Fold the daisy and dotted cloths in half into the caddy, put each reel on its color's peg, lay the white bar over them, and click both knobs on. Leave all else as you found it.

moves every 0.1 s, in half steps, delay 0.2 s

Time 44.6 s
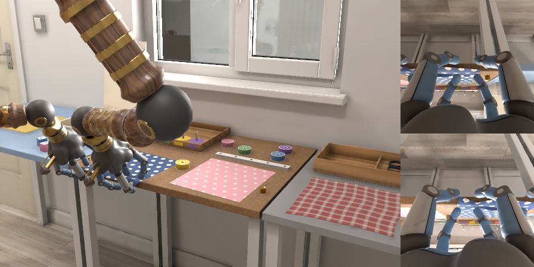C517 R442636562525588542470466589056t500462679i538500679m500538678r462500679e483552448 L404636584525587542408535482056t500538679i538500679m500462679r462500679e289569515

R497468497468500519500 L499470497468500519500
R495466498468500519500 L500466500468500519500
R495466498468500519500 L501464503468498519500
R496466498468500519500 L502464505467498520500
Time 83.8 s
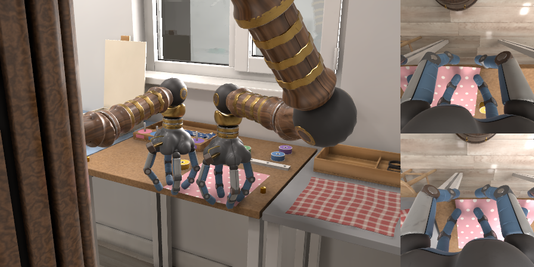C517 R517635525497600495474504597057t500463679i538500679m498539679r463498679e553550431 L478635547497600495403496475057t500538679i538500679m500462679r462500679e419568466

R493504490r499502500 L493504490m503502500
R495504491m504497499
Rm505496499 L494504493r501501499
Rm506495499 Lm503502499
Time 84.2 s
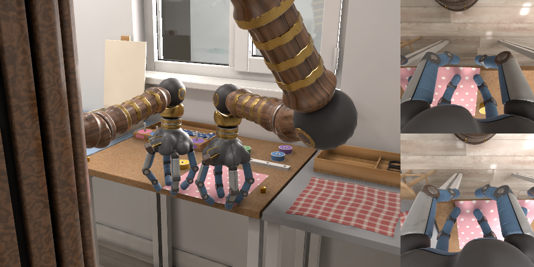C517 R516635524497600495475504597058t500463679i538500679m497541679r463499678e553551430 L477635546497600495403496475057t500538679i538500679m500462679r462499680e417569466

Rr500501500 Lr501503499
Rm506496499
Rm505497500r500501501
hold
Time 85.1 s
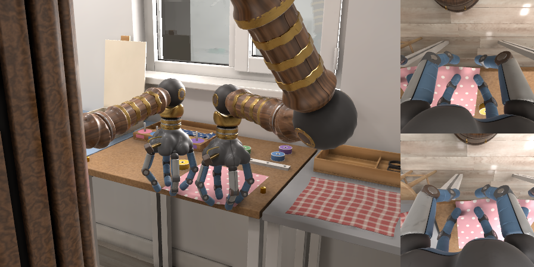C517 R516635523497600494474505597054t500463679i538500679m503536678r462500679e553551430 L477635546497600495403496475056t500538679i538500679m501463679r462500678e417569466

R490500487505500498500m498501500r501498500 L492500488506500496500r501502501
R493498490511500494500r503496500 L491496490512500492500
R493498490517500490500 L492496492517500490500
R494500493523500488500r501499500 L493498497521500487500m499499500r500499500
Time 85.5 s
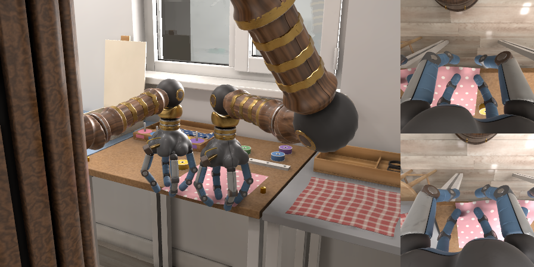C517 R515635522499600498474502597055t500463679i538500679m500537679r461501679e553552426 L476635544499600498403498475055t500538679i538500679m501463679r462501679e407571467

R496504494524500486500 L495502498524500486500
R496506494526500485500 L493506495525500483500e381492541
R496508494529500484500r500501499 L494510493529500480500e389488528
R499510493532500481500 L492512492530500481500
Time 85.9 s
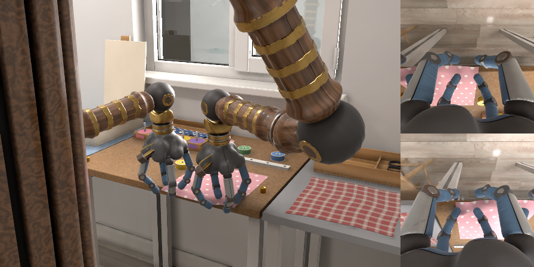C517 R515635521509599514474488596055t500463679i538500679m500538679r462499679e553554416 L476635544507599515404511475056t500538679i538500679m501463679r462500679e381571476

R499510493532500481500r500501500 L494512493533500480500
R498510495534500482500 L497512497533502480500
R497512497534500482500 L499512497533502480500
R496512498532500481500 L499510497530500481500
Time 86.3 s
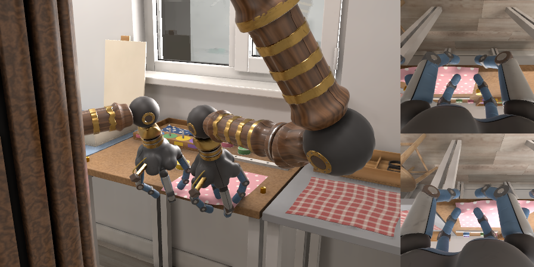C517 R515637521522590537471470591056t500463679i538500679m500538679r462500679e553555407 L475637544521590538407530480056t500538679i538500679m501462679r462500679e362568480

R498510499527500484500 L497508497525500483500
R499504497515500491500 L499504497516502489500
hold
hold
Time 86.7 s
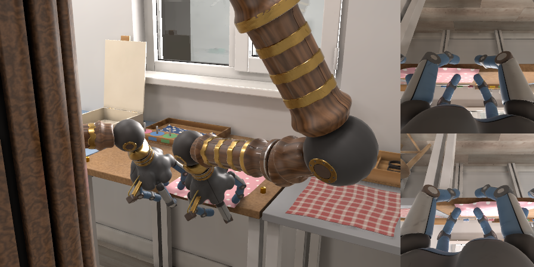C517 R515639521532577555466455583056t500463679i538500679m500538679r462500679e552556402 L475639544532577555412545488056t500538679i538500679m501462679r462500679e354565480

L498500499
hold
R500498500t500503500i497500500m500497500r504500500 L500498500t500497500i497500500m499503500r504500500
R504498506t500509500i492500500m500492500r509500500 L504498506t500491500i491500500m499508500r510500500
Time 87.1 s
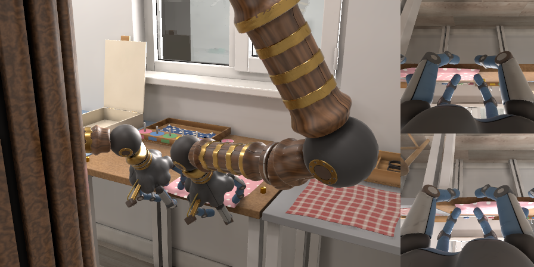C517 R515639521532577556466454582056t500463679i538500679m500538679r462500679e552556402 L475639545533576556412546489056t500538679i538500679m501462679r462500679e353565480

R508498512t500512500i489500500m500489500r513500500 L508498512t500488500i488500500m500511500r513500500
R508496512t500512500i488500500m500488500r513500500 L509496510t500488500i488500500m500512500r513500499
R508496508t500512500i488500500m500488500r513500500 L508496506t500488500i488500500m500512500r514499499
R504496506t500512500i488500500m500488500r514501499 L507496505t500488500i487500500m500512500r515499499
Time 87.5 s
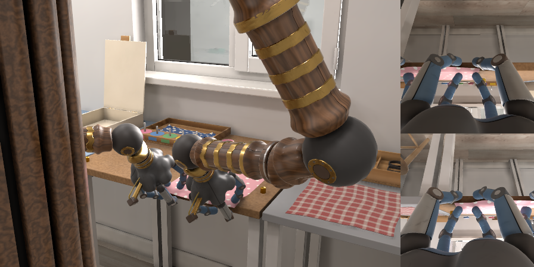C517 R517638524533576556466455582031t500476679i527500679m500527679r473499680e552556403 L477638547533576556412546489032t500525679i526500679m500474679r473501680e355566480

R501496503t500505500i488500500m500488500r508501499 L504494502t500496499i493500499m500507499r508499498
R497494501t500506500i494500500m500494500r509501499 L503494497t500493497i489500495m500511495r514499494
R496492498t500501500i497500499m500497499r506501498 L500492496t500489494i484500491m500517491r519500489e499498508
Rt500506497i492501495m501492495r509500495 Lt500493498i491500496m500509496r510500496
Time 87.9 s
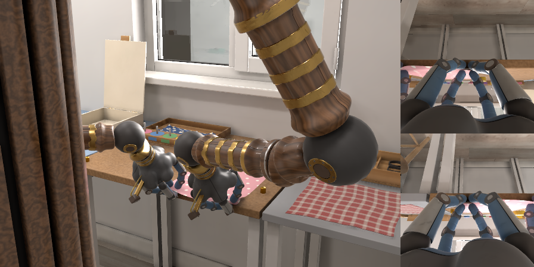C517 R517637524533577556466455582013t500484679i517499680m499517680r482500680e552555403 L478637547533576556412546489014t500517678i517500678m500483678r483500678e356566480

R499496497t500506497i491501495m501491495r509500495 Lt500497500i497499499m500502500r504501499
Lt500498499i497499499m501501500r504502498
Lt500496498i495499497m501504498r507501497
Lt500495497i494499497m501505497r508501496
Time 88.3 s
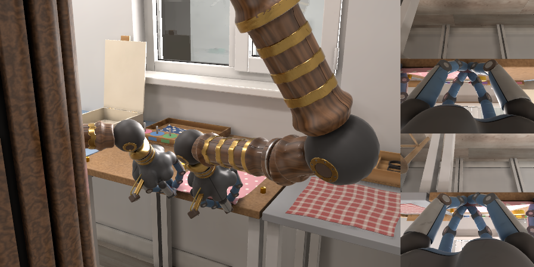C517 R517637524532577556466455582004t500488678i513499677m499512677r487501677e552555403 L477637547533576556412546489005t500513678i512501677m499488676r487499677e355566481

hold
hold
Lt500497499i497499499m501503499r505502498
Li496499498r505502497
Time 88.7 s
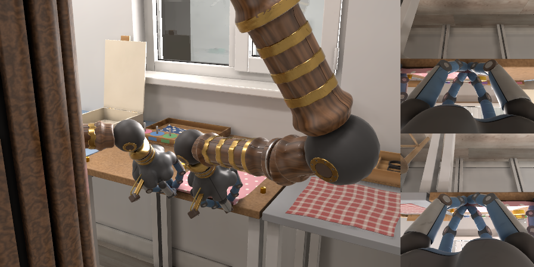C517 R517637524532577556466455582004t500488678i513499678m499512677r487501678e552555403 L477637547533576556412546489005t500513678i512501676m499488676r487498677e355566481

Lt500496498i495499498m501505498r506501497
Lt500495497i494499497m500506497r508501496
hold
Rm501495498 Lt500497498i496499498m500503498r505502497
hold
Rm501496498
Ri495502498r505499498
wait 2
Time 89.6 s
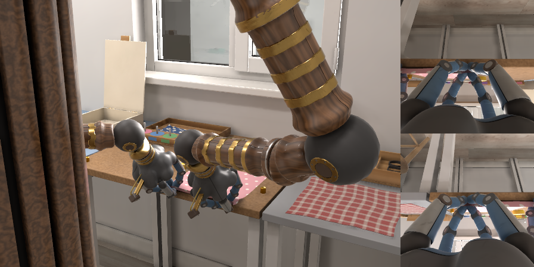C517 R517637524532577556466455582004t500488678i513498678m499512677r488501678e552555403 L477637547533576556412546489006t500513678i512501677m499488677r487499677e355566481

Ri496501498
R496494494t500502499m501497499r504499498 L496492494497500501500
R491484485497500503500 L491482485497500503500
R487474475492500503500i497501498 L485472476494500504500t500496498m500505498r506501497
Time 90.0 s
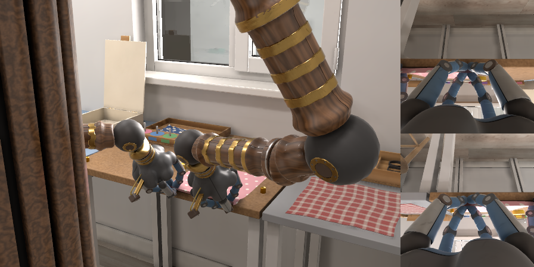C517 R517636524532577556466455582004t500488678i513499678m499512678r487501678e553555403 L477636546533577555412545489006t500513678i512501677m500488677r487499677e355566481

R483466469489500504500 L480464467490500507500t500495498i494499497m500506497r508501496
R480462465489500506500i496501498 L477460463489500506500t500494497i493499496m500507496r509501495
R481460463489500506500i495501498m501496498 L477460463489500506500t500493496i492499495m500508495r510501494
R481460463489500506500t500503498i494501497r506499497 L477460463488500508500t500493496i491499495m500509495r511502494e489496506
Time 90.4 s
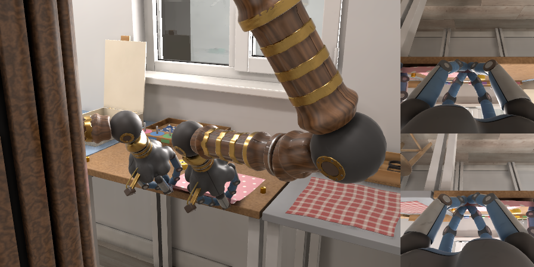C517 R514631518530581551467458585004t500488678i514499678m500512678r487501678e555553401 L474630541530581551410542487005t500513678i512501677m500488677r487498677e351564481

R480460465488502508500t500504498m501494497 L479458462488500508500t500492495i490499494m501510494r512502493e493496506
R480460465488502508500i493501496r507499496 L479458464488498508500i489499494m501511494r513502493e495496502
R480460465489500506500t500505498i492501496m501493496r508499496 L477460463489498506500t500491495i488499493m501512493r514502492e496498500
R483466469489500504500 L480466467490500507500t500490494i487499492m501513492r515502491
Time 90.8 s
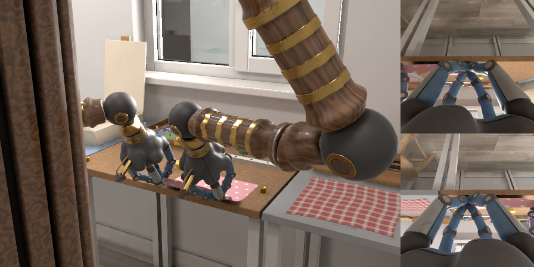C517 R509621509525587543470465589004t500489678i514499678m499512678r487501678e558551399 L468620532525587543408535483004t500512677i511501676m499489676r488498677e348563482

R486476476492500503500 L485472476493500506500t500489494i486499491m501514491r516502490
R491486485495500502500t500504498i493501496m501494497r507499496 L491482485494500504500t500489493i485498490m501515490r517502489
R496494494t500502499i496501498m501496498r504499498 L494494493t500490494i487498492m501513492r516502491
Rm501497499 Lt500494497i493498496m501507496r509502495
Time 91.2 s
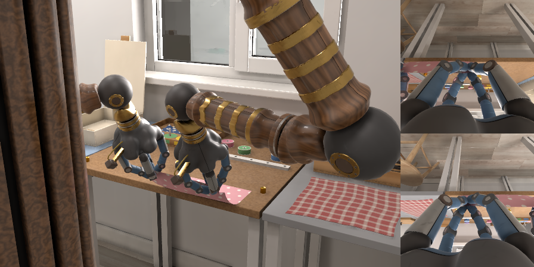C517 R506616504522590538471469590003t500489678i513499678m499512678r488501678e558551399 L465615526522590538407531481003t500512677i510502676m499489676r488498677e347563482

Lt500496498i495498498m501505498r507502497
Rt500501499i497501498m501498499r503499498
Ri498501499r502499499 L499498497
Rt500501500m501499499
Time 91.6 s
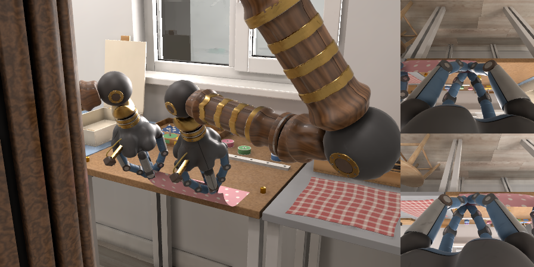C517 R506616504522590538471469591005t500488679i514499679m499513678r487501679e558551399 L465615526522590537407531481006t500513678i512501677m500488677r487498678e347563482

Ri497501499m500498499r503499499 Li496499498m501505498
Rt500503499i496501498m500497498r504499498 Lt500496498r506502497
Rt500502499m500497499 Lm500504498
Ri497501499m501498499r503499499 Li496498498r505502497
Rt500501499i498501499 Lt500497498i497498498m500503498
Rm501499499r502499499
Rm501499500 Lr505502498
Rt500501500i499501499
Lt500496498i495499498m500505498r506501497
hold
Li496499498
Lm501504498r505502497
R504496506497500503500 L504498506497500501500
R510494517493500506500 L511494520494500504500i497499498m501503498
R519492532488500508500 L521490538488500508500t500497499r504502498
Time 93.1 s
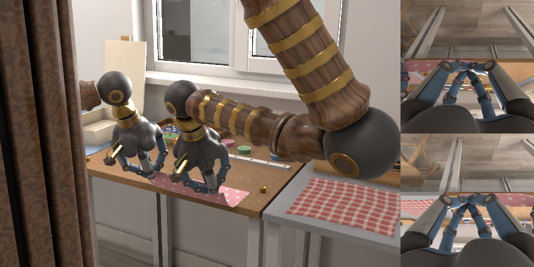C517 R506616504521591537471470591005t500488679i514499678m500513679r487501679e558551399 L465615527522591537407530480005t500513678i512501677m499488677r488498678e348563481

R527488547481500509500 L528488550482500512500
R527488552480500511500r501499500 L531490553479500513500t500496498i496499498r505502497e612530488
R524492545482500512500 L526492549482500512500i495499497m500505497r507502496e613522487
R522494540483500510500 L521494542484498511500t500495497i494499497m500506497r508502496e618518471
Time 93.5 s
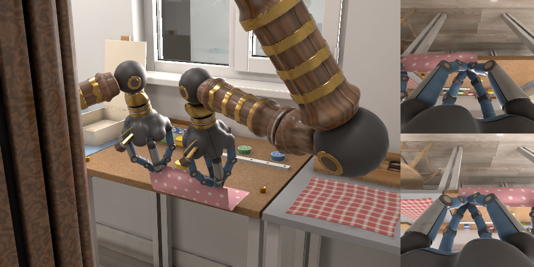C517 R512614514514596523473481594005t500488679i514499678m500513679r487501679e555553407 L471613538514596523405519477005t500512678i512501677m500488677r487498678e367569479

R520498535485500509500r502499499 L519498537485498509500t500494497i493499496m500507496r509502495
R519502532488500508500 L517504531487500510500t500493496i492499495m500509495r510502494
R519506530488500508500 L517508530487500510500i492499495
R519512532485500509500 L519514532487498510500e633486471
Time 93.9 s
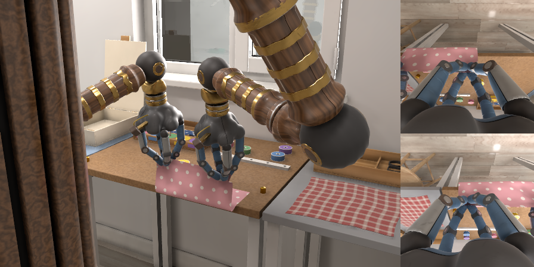C517 R516614522507599511474491596005t500488679i514499678m500513679r487501679e553553418 L475613545507599510404509475004t500512678i511501677m499488677r488498678e393572471

R520518535483500508500 L519520537486498511500
R519524537483500510500 L518524543484500511500t500493496i491498495m501509495r511502494
R520530539482500512500 L521528542484500512500
R520532539480500511500 L520532544483500514500
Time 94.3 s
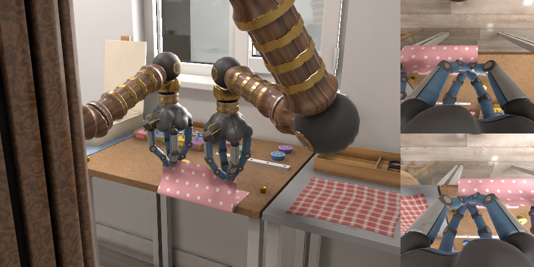C517 R520618528500600499474501597005t500488679i514500678m500513679r487501679e553550430 L480618552501600498403500475004t500512678i511502676m499488677r488498678e422567467

R522532540480500511500 L522532545481500513500
R522532540482500512500 L520534544482498512500
R522532540482500512500 L520534544484498512500
R517530536483502510500 L517530540484500512500
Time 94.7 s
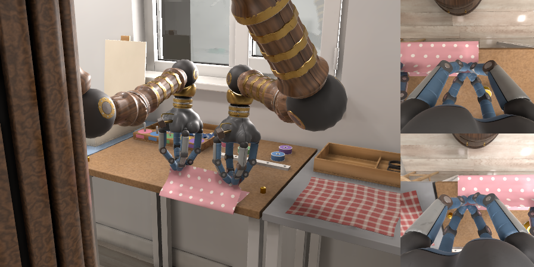C517 R525626537491598483473514595005t500488679i514500678m500513679r487501679e552544447 L485626560491598482404487476004t500512678i511501676m499488677r488498678e443557479

R511518525489502506500 L511520529490500509500
R506508511496500505500 L504510515497500503500
R503502503499500502500 L502502505499500502500i492499496
R502500501500500500500 L501500503t500496498i496499498m501506497r507502496
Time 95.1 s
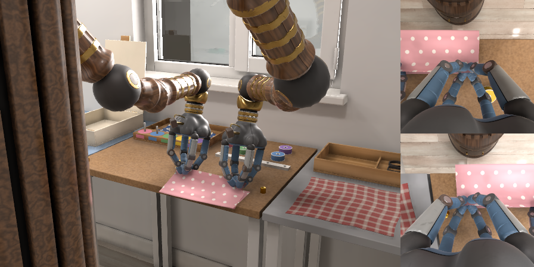C517 R528631543484595473473522594005t500488679i514500678m500513679r487501679e548538460 L488631567485595473405478477004t500512678i510501676m499488677r488498678e451548493

R501502503498500499500 L501502503500500500500t500498499i499499500m501502499r504502498
hold
R499500502500500500500
Lr504502498
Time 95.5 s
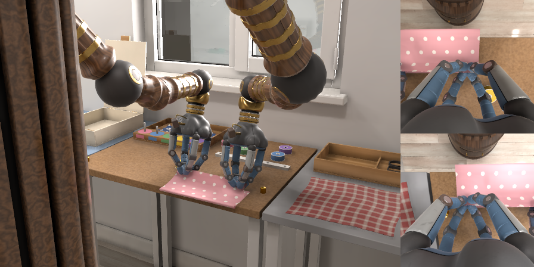C517 R528631543484595472473523593005t500488679i514500678m500513679r487501679e547537462 L488631567484595472405477478006t500512678i511501677m500487678r487498678e452547495

Li498499499
hold
hold
Lt500498499m500503499
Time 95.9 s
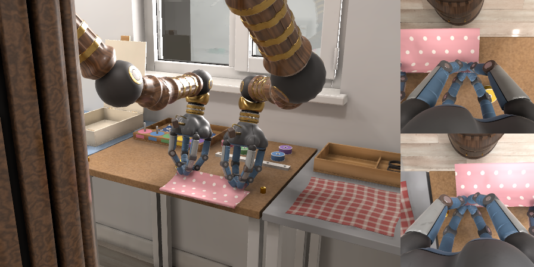C517 R528631543484595472473523594005t500488679i514500678m500513679r487501679e548537462 L488631567484595472405477477006t500512678i512501677m500487678r487498678e452547495

hold
hold
Li498499499r503502498
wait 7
L498498499
R499498502t500497500i501500500m500502500r499499499 L500498504t500501499i501499499m500500499r500501499
R501498507503500499500t500487501i511500501m500512501r489499500 L502500510503500497500t500511501i512499501m500489501r489501501
R505500513509500495500t500479501i520500501m500522501r479500500 L506502516512500492500t500519501i522499501m500479501r479501501
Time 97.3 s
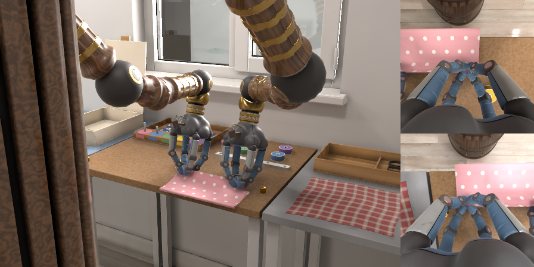C517 R528631544484595473473522594007t500487679i515500678m500513679r486500679e547537462 L489631568484595473405478477007t500513678i513501677m500487678r487499678e452547495

R508502517515500491500t500478500i522500500m500523500r477500500 L508504517520500489500t500523501i524500502m500477501r477501502
R510504517524500486500m500516500 L510504517525500487500i517500501
R511502520527500484500e515514465 L507502514527500484500e480528456
R504488511526500485500e520514461 L502484501524500485500
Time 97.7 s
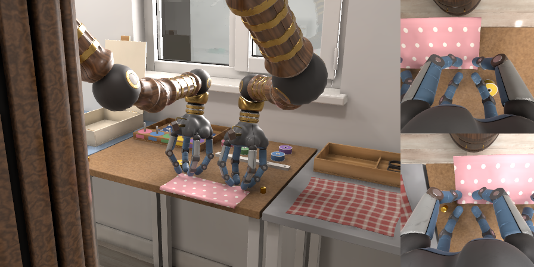C517 R531632548490598483474514595051t500465679i535500678m500535679r465500678e549539458 L491633572491598485404487475050t500536679i535500679m500466679r466500679e449551490

R495476496524500486500 L495468487521500487500
R481474470521500487500 L480474461520500489500
R469478447517500490500 L466486439517500490500
R463488440515500491500 L461496435515500491500
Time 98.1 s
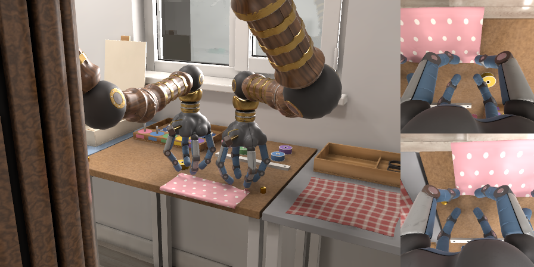C517 R530629547501600500475500597055t500463679i538500678m500538679r462500679e552544446 L490628570501600502403501474056t500538679i538500679m500463679r463500679e439560477

R464498443512500492500 L463502440512500492500
R467506446512500492500e490528434 L465508445510500493500
R470508449512500492500e500518441 L469510451510500493500
R473508453512500492500e510506452 L473510457512500492500
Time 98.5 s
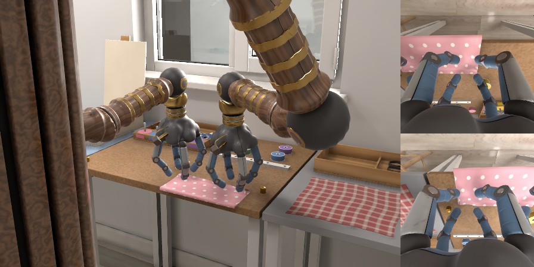C517 R522628534508599513474489596055t500463679i538500678m500538679r462500679e550553428 L482628556507599514404511475056t500538679i538500679m500463679r463500679e413570468

R474508456512500492500e516498459 L475510458512500492500
R476510456512500492500e511502457 L475512458513500490500e376498528
R477520459518500488500 L475522463519500487500e377492522
R480528465527500484500 L476532465525500483500e381486513
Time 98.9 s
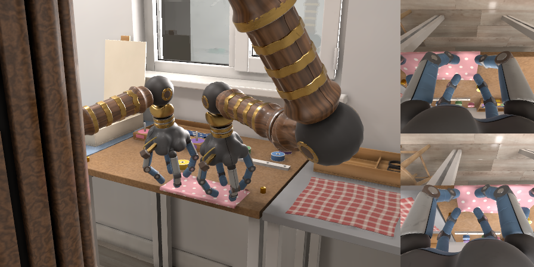C517 R518630526513597522474482595055t500463679i538500678m500538679r462500679e552554416 L478629549513596524405518476056t500538679i538500679m500463679r463500679e384572473

R485530476530500483500 L484534473528502482500
R489528484530500483500 L490532483528502482500
R495524491530500483500 L495526491527500484500
R497520497528498486500 L497522497526500485500
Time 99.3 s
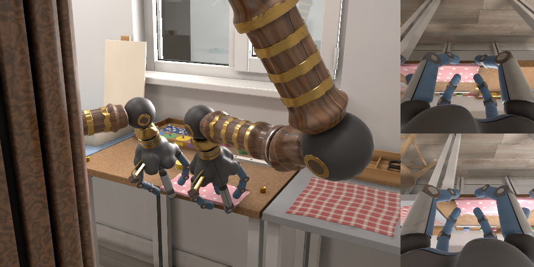C517 R515636521526586544470464588055t500463679i538500678m500538679r462500679e552556405 L475636544526585545408537483056t500538679i538500679m500462679r463500679e362568476

R499514497520498489500 L497516497521502487500
R499510497512500492500 L496510498512502492500
R498504499506500496500 L498504499506500496500
hold
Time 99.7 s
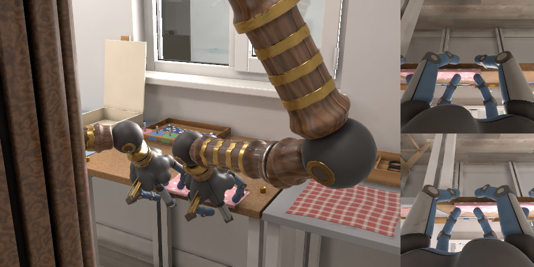C517 R515639521532577555466455583055t500463679i538500678m500538679r462500679e551556402 L475639544532577555411545489056t500538679i538500679m500462679r463500679e355566475

hold
hold
R502498505t500506500i495500500m500494500r505500500 L502498505t500494500i494500500m500505500r507500499
R506496511t500512500i490500500m500488500r511500500 L508496512t500488500i489500500m500511500r513500499
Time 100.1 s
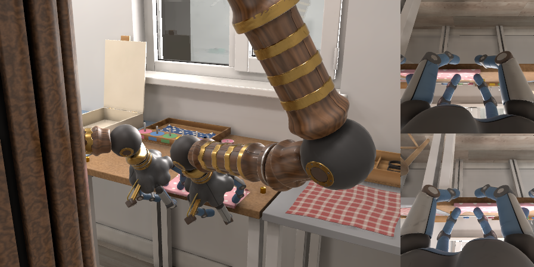C517 R515639522532577556466455582055t500463679i538500678m500538679r462500679e550556401 L475639545532576556412546489056t500538679i538500679m500462679r463500679e355566475

R508496512t500512500i489500500m500487500r511500500 L510496513t500488500i488500500m500512500r513500500
R507496510t500513500i488500500m500487500r512500500 L507494510t500487500i487500500m500512500r512500500
R505494504t500513500i488500500m500486499r512500500 L505496504t500487500i487500500m500513500r512499500
R506494501t500511500i488500500m499486499r512500500 L504494502t500488500i487500500m500513500r513499500
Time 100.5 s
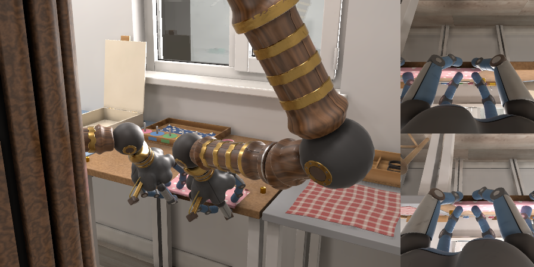C517 R516638524532577556466454582032t500476679i528500679m501527680r473500679e550556403 L477638547532576556412545489032t500525679i526500679m500474679r474501680e357567475

R503494497i489500500m499492499r508500500 L503492497t500496498i493500497m500507497r509499496
R502492496i494500499m500492498r506500499 L500492496t500490494i485500491m500516491r519499490
Rt500504498i496500498m500492496r505500498 Lt500494497i490499495m500509495r511500495
R499494497t500507497i492501495m500489495r509500496 L499496497
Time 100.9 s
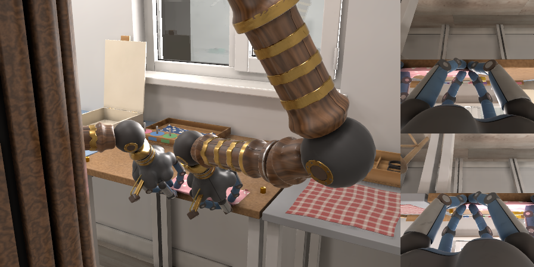C517 R517637524532577556466455582011t500486679i516499680m500517680r483500679e551556402 L477637547532576556412545489008t500514677i514501677m500486676r487500677e357567475

Lt500496499i494499499m501505499r507502498
Rt500505498i496501498m500495498r505499497 Li495499498m501504498r506501497
Rt500503498m501496498
Ri498501499m501497498r504498498
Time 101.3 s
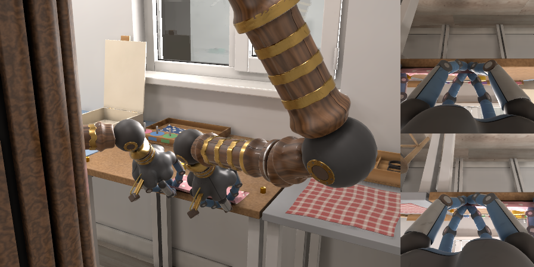C517 R517636524532577555466455582004t500489679i513499677m499512678r486502678e551556402 L477637547532576556412546489006t500513678i512501678m499488677r487499678e357567475

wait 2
Rt500503499m501497499
R502490505 L500490504t500496498
R504476515 L504476515m501504498e506502507
R511458529 L509458530m500504498e514502508
R520438544t500508496 L513438550e524506504
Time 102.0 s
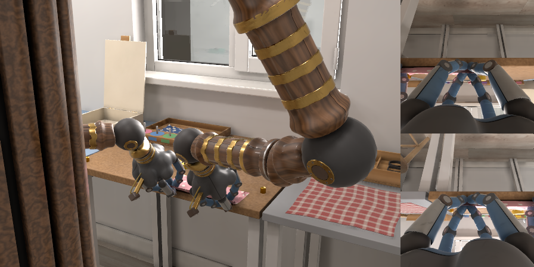C517 R516635525532577555466455583009t500483681i514498678m499512678r487500678e551556403 L477635547532577555412545489007t500515679i513502678m500488676r488500678e357567476

R523432552r501501499 L514436548
R516434549i499502500m501498499 L515432546t500496498m500503499
R514432548503500499500t500504498r500499500 L514432548i496498498
R512432551503500497500i499501500m500499499 L511432553503500499500r504501498
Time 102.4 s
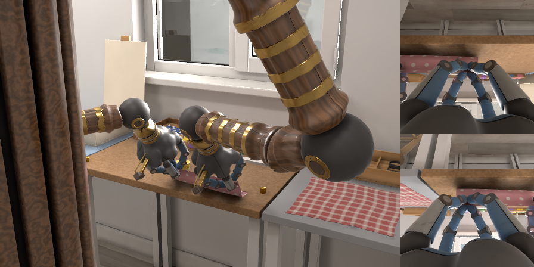C517 R521620537532577555466455583006t500487680i514499678m500512678r487501677e552555408 L481619560532577555412545489006t500513679i513502678m500488677r488499678e363569476

R510434561506500496500 L509434563505500498500
R509438574508500497500i500501499m500499499r500499500 L506438575509498495500
R507442582509500495500t500503499i500501500 L503442582509498495500r505501498
R503444587511500494500m500499500 L500444590511500494500t500495497i494498497m500505498r506501497
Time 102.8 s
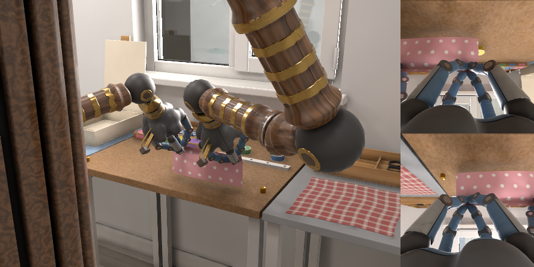C517 R523607549533575557465453581006t500487680i514499678m500513678r487501678e550555418 L484607572534574558412547490006t500513679i513502678m500488677r488499678e375571474

R502446589512500492500t500502499 L500448590511500494500t500494497i493498496m500506497r507501496
R501450586512500492500 L499450585511498494500i492498495m500507496r508501495
R502458571511500494500m500498499 L500458570511498494500t500493496i491498495m500508496r509501495
R501470547e504480541 L499470548509500495500t500493496i491498495m500508496r509502495
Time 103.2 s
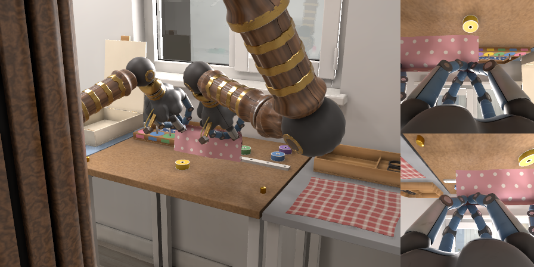C517 R524595571537569563463449578007t500488680i515500679m500514679r486502678e548553433 L484595594537568563415552494005t500512678i512502678m500488677r488498677e393572471

R502480525505500498500e507486523 L498480525
R500490509e505494509 L499490508t500495497i493498496m500506497r508502496
Lt500497498i496498498m500503499r504502498
Lt500498499i497498499m500501500r503502499
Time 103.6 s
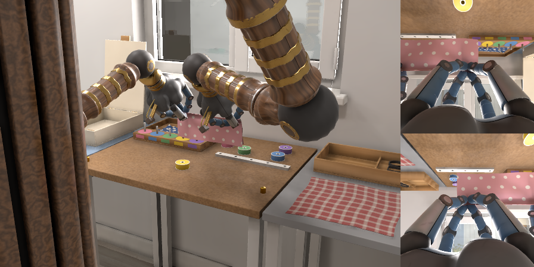C517 R525591576538567564463447576006t500487680i515500679m500514679r486502678e548550440 L484591599538566565416553495005t500512678i512502678m500488677r488498677e400572471

hold
Lm500502499
hold
R501500498
